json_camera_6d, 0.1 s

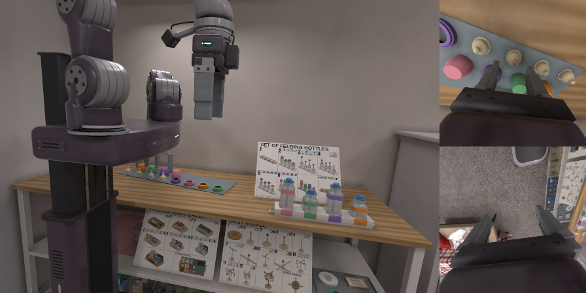R -18 -64 439, -5 98 17, 18 -16 97, 94. L -404 111 1412, -5 98 17, -97 -9 22, 56. Base. Camera 455, 5 -98 -17
{"right": {"position": [-0.018, -0.064, 0.439], "rotation": [-0.983, -0.081, 0.164, 0.175, -0.161, 0.971], "gripper": 0.094}, "left": {"position": [-0.404, 0.111, 1.412], "rotation": [-0.228, 0.155, -0.961, -0.972, -0.091, 0.216], "gripper": 0.056}, "base": [0.000, 0.000, 0.000]}

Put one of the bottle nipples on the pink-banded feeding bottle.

{"right": {"position": [-0.018, -0.064, 0.439], "rotation": [-0.983, -0.080, 0.164, 0.175, -0.161, 0.971], "gripper": 0.094}, "left": {"position": [-0.404, 0.119, 1.413], "rotation": [-0.228, 0.155, -0.961, -0.972, -0.090, 0.216], "gripper": 0.056}, "base": [0.000, 0.000, 0.000]}
